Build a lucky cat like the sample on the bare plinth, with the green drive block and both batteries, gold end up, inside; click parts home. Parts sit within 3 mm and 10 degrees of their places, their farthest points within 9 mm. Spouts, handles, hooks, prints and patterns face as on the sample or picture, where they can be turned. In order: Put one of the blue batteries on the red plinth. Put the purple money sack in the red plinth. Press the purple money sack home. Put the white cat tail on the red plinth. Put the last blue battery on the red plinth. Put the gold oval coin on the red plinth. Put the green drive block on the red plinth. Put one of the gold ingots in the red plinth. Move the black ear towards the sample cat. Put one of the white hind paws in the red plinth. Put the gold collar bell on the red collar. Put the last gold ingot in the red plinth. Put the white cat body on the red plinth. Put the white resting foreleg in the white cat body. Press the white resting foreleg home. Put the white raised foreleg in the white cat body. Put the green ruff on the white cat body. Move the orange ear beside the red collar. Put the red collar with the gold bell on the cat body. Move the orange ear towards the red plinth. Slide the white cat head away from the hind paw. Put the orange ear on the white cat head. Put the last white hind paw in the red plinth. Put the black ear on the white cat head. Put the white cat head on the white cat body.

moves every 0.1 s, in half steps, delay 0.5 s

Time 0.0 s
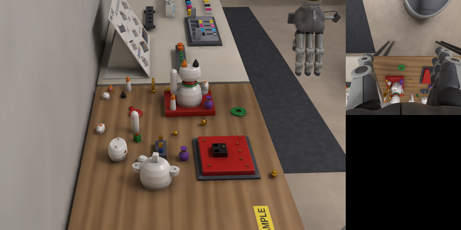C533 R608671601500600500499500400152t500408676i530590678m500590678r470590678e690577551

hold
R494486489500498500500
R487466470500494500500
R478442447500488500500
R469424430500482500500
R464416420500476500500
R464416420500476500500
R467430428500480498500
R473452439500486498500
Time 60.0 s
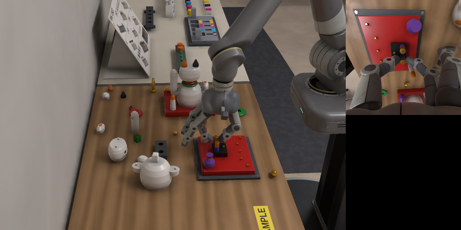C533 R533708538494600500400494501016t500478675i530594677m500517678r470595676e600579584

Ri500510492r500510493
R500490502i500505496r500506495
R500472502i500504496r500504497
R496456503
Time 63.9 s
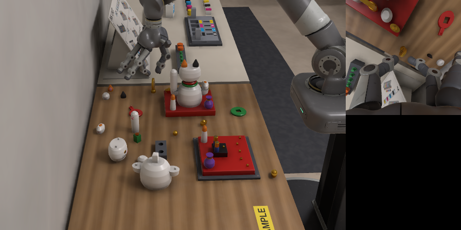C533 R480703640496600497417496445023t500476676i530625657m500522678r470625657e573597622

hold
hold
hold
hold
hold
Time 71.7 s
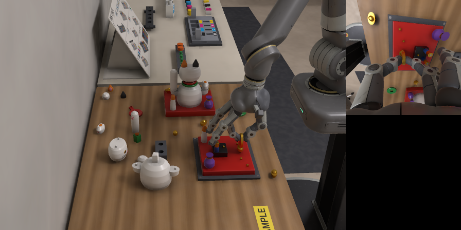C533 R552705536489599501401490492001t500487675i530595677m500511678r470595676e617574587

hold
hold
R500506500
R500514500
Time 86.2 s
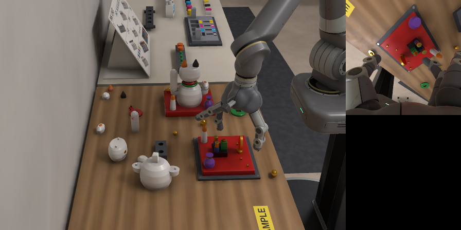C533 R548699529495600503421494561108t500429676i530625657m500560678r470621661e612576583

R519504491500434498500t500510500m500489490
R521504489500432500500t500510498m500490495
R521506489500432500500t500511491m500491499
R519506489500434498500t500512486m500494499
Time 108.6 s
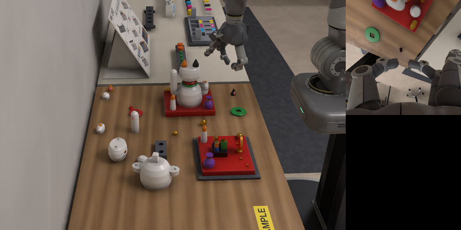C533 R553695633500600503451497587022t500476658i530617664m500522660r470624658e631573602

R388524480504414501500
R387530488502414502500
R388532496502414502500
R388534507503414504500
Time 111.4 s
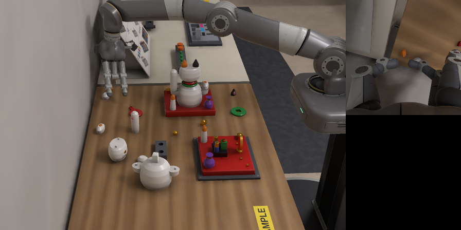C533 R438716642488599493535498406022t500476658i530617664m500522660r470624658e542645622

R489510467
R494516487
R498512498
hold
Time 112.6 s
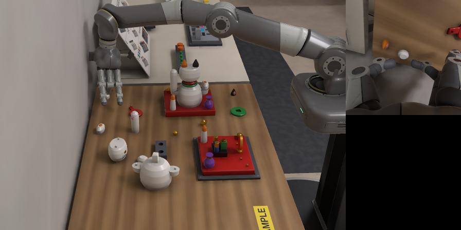C533 R435718628487599494534498406036t500470658i530617664m500528660r470624658e541643615

R500522502
R502510500
hold
hold
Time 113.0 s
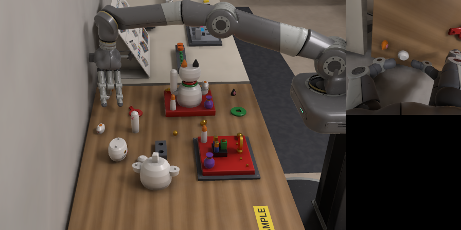C533 R435720628487599494534498406036t500470658i530617664m500528660r470624658e541644615

R500500500t500507500i500508493m500495500
Rm500488500
Rm500488500
Rm500494500
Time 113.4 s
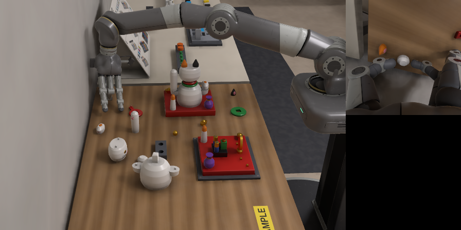C533 R435724628487599493535498406036t500470658i530617664m500528660r470624658e541645615

Rt500500499i500503497m500498498r500501499
Rt500502497i500500499m500496496r500498501
R500498500i500498501r500496503
R502484500t500504498i500498502m500495498r500496503
R504464497i500499501m500494498r500498501
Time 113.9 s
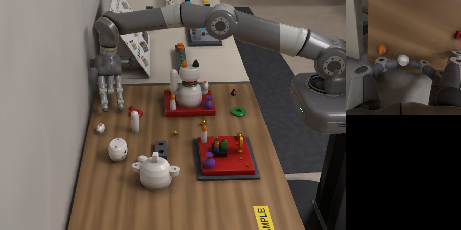C533 R435724628487599493535498406025t500474658i530621660m500522661r470624658e541645615

R510442486500498500500t500505499i500499500m500493498r500499500
R516428469500494500500t500505498i500498501m500492497r500500499
R526428446500488500500t500506498i500497502r500501499
R535440424500482498500t500507497i500492505m500490496r500501499
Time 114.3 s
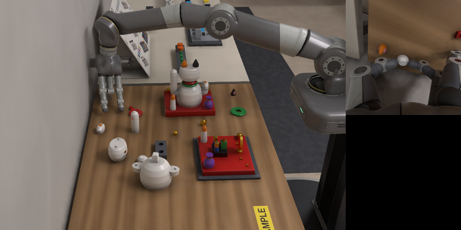C533 R435724628487599493535498406024t500474658i530619662m500521660r470621661e541645615

R545456406500476498500
R550470400500470500500i500492505m500489495r500501499
R553478397500468500500i500492505r500502499e539432460
R553484397500468498500i500492505
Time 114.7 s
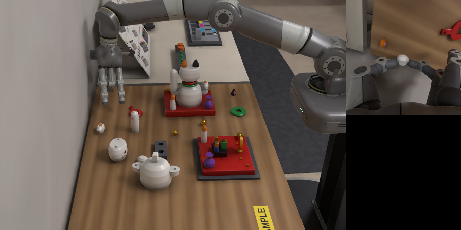C533 R437713624487599493537498407024t500474658i530614665m500521660r470610669e543636614

R556488399500468498500
R560488402500466498500
R566486403500466498500
R571486405500468498500
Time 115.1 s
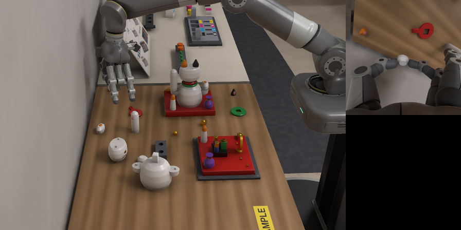C533 R445703608488599492550499414024t500474658i530608670m500521661r470607671e552617607

R576486410500468500500
R580486415498468500500
R583486421498468498500
R588488426500466498500
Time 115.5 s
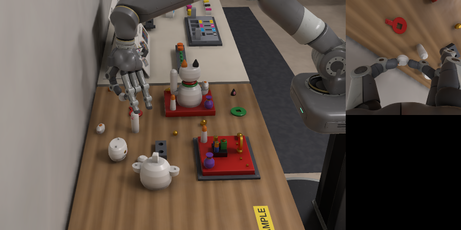C533 R459699582491599489573499431024t500474658i530599675m500521661r470608670e560605599

R593488432500466498500
R598486437500468498500
R603486446500468498500
R606488452500468498500
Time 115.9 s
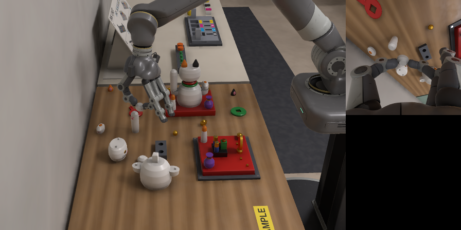C533 R476696562494599487588499452024t500474658i530599675m500521661r470608670e570595595

R607490458500468498500
R608492462500468498500
R606498466500468498500e552478506
R602506467500470498500e537484519
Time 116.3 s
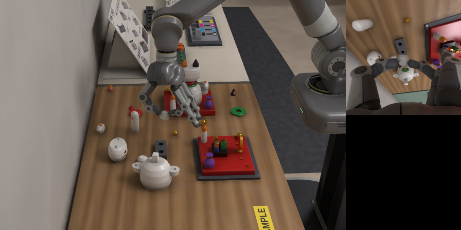C533 R496693546497599486597499476024t500474658i530599675m500521661r470608670e582587592

R597520469500472498500e527490516
R593532470500474498500e519494507
R579550472500480498500
R560564479500486498500
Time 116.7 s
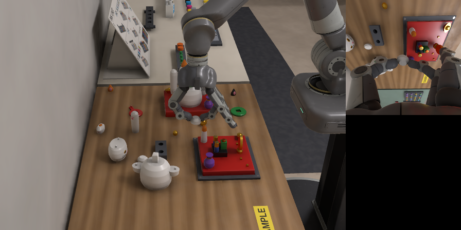C533 R520691536501599486600499501024t500474658i530599675m500521661r470608670e596580592

R537568488500490498500
R518560495
R508542499
R502524500
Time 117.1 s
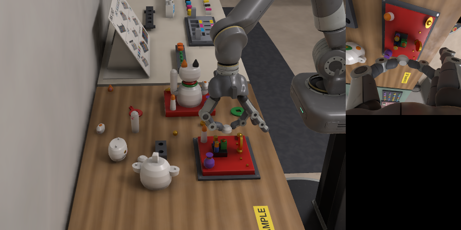C533 R543696529504599487597499523024t500474658i530599675m500521661r470608670e604577594

R500510500
hold
hold
hold
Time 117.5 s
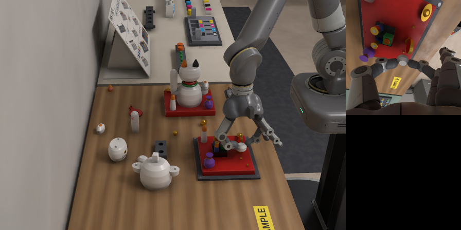C533 R552710526506599487595498530024t500474658i530599675m500521661r470608670e598579593

hold
R502508500500494500500t500508496m500488494
R502516502500488500500t500510495m500484492e479510507
R500514502500490500500t500511495e477510509
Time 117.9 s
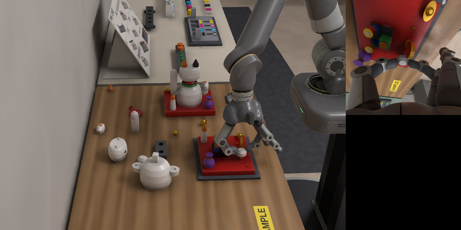C533 R552713526506599487595498530024t500474658i530599675m500521661r470608670e595580593

R500510500r500499500e483508507
R500508500
R500508500m500483492
R500506500r500504498
R500506500
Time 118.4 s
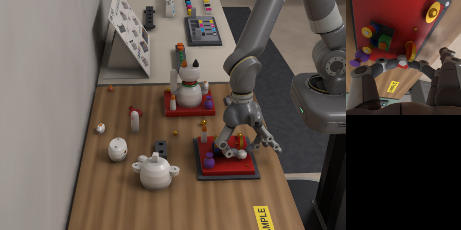C533 R552715526506599487594498534024t500474658i530599675m500521661r470608670e593581593

R500504500
hold
Rr500499500
hold
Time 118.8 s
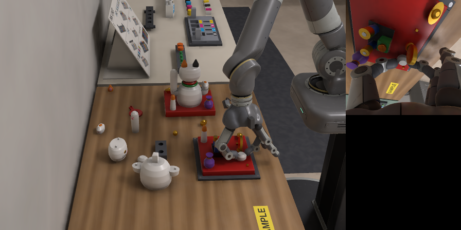C533 R552717526507599487593498536023t500475658i530599675m500521661r470602674e591582594

R500504500t500513493m500480489r500498501
R500510500t500517491i500500499m500474485r500496502
R500518500t500518490m500473484r500495503
R500524500i500499500
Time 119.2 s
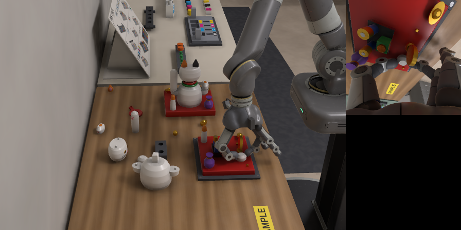C533 R552717526506599487593498536023t500475658i530599675m500521661r470607671e590583594

R500528500t500517491i500496501r500496502
R502528500
R502526500
Rr500498501
hold
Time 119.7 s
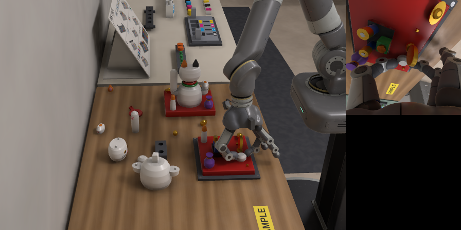C533 R552718526506599487593499536024t500475658i530598675m500522660r470602673e590583594

R502522500t500513495m500478491
R500510500t500504499m500492498r500500499
R500498502t500499500m500500501r500501499
R500498500t500498500m500502500
R500496500t500496500m500504500
R500480500t500497500
R500462502500504500500t500497500i500513494r500512494
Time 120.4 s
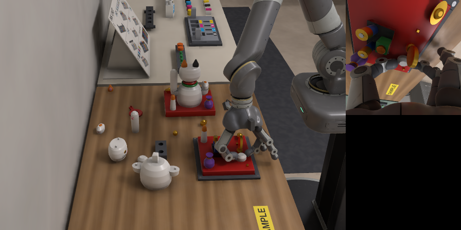C533 R552719526506599487593499536025t500475656i530594676m500523658r470598675e589583594

R495444507502524500500i500520489m500502501r500519489
R487434510502546500500t500499501r500517489
R480442515502566500500t500499501i500518488r500514489
R475460522502580498500
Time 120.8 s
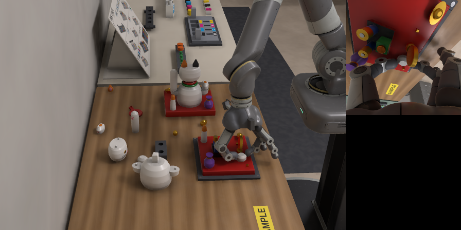C533 R552718526506599488593498536027t500473657i530594676m500524659r470598675e590583594

R469476525502584498500i500509493m500501500r500507494
R468484527504584497500i500504496
R466492527504584497500
R464498528502584498500i500504496
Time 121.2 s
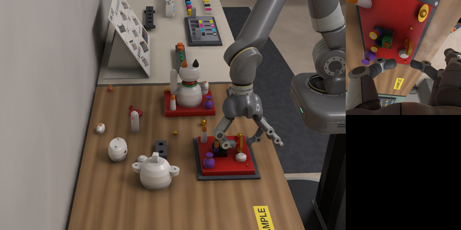C533 R551706527504599487598498518033t500471657i530610667m500527660r470614666e600578595

R464502528502584498500r500501499
R466504529502584498500i500505496
R464508530500584498500i500505496
R464508528500584498500
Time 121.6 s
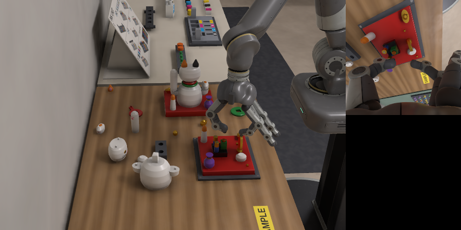C533 R545700532498599488593497464034t500470658i530622659m500527660r470623659e609576593

R464506528500584498500i500501499
R464506528500584498500
R464508530500584498500
R464508530498586498500
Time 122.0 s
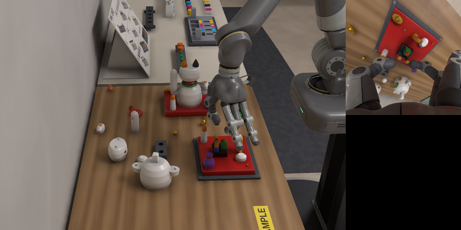C533 R536700539494600493544496410035t500470658i530622660m500528660r470624657e607576593

R466508527498584498500
R464506528498584500500
R464506528498584500500
R464506530496584501500
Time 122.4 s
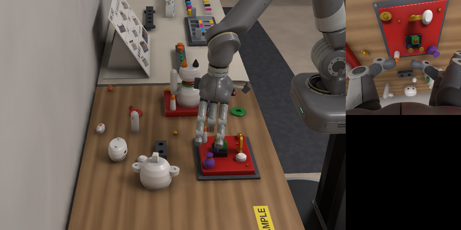C533 R528701545492600497481496402035t500470658i530624658m500528660r470625657e603578592

R466510529496584501500
R464512528498584500500
R463512526498584502500
R466516527498584502500
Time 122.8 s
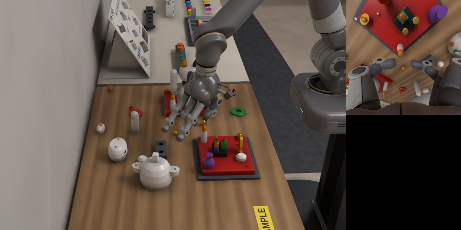C533 R521703551493600500430495428035t500470658i530624658m500528660r470625657e597580590

R468522529496584503500
R468530527498580502500
R471540521498562502500
R480546515501542504500
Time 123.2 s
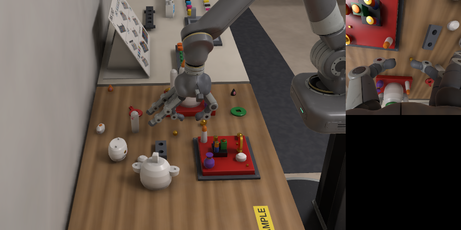C533 R513705558494600502401494486035t500470658i530624658m500528660r470625657e592582588

R489536510500522502500
R498520502
R500508500
hold
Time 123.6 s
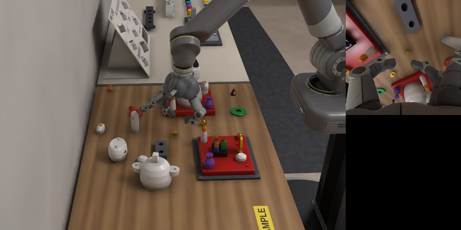C533 R504710565496600504417494556035t500470658i530624658m500528660r470625657e586586586

hold
hold
hold
R500512500t500505500m500495500
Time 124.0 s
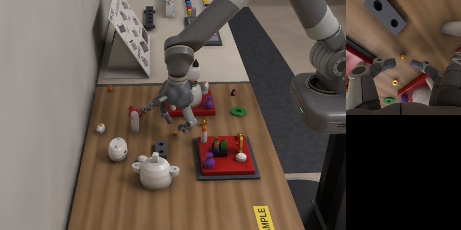C533 R501717567496600505430494572035t500470658i530624658m500528660r470625657e581589584

R500522500
R500526500m500495500
R500522500500500502500t500503500m500495500
R502516500t500502500
R502510500t500503500
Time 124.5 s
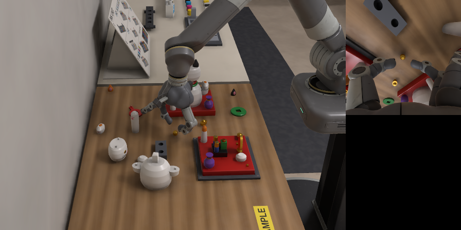C533 R501718567495600505430493571035t500470658i530624658m500528660r470625657e580589584

R500506500t500500499i500501499
Rt500502499i500499501m500495498r500496504
Rt500499500i500501499m500499500r500500501
Rt500502500i500500499m500497499r500498502
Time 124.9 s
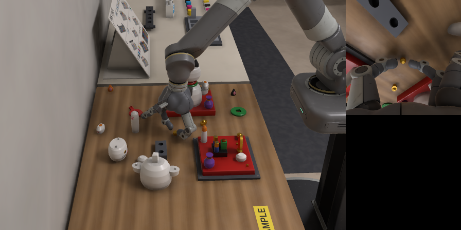C533 R501724567495600505430493571024t500475658i530624658m500522660r470625657e578591583

Rt500504500i500502498m500497501r500501498
Rt500505500m500496501
Rt500505500m500496501
Rt500504500m500495500
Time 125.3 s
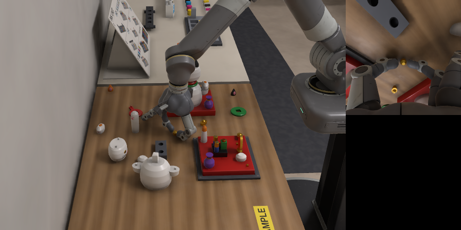C533 R501725566495600505430493571019t500476657i530623659m500518659r470624658e577591582

Rt500499500m500499500
Rt500501499i500502498m500497498r500504496
R500498502t500502498i500499501m500495497r500501499
R498482502i500497503m500496497r500499501
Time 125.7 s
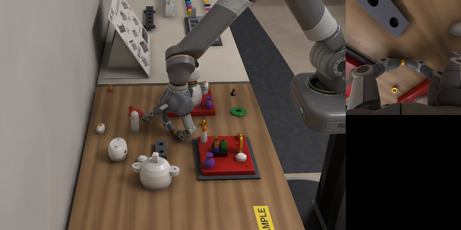C533 R501725566495600505430493571012t500480658i530621660m500515660r470620661e577591582

R493466507t500503499i500496503m500496498r500499501
R474458526t500504499i500495504m500495498r500498501
R451462550t500504498i500494504r500496503
R430472573t500504498i500492506r500494504
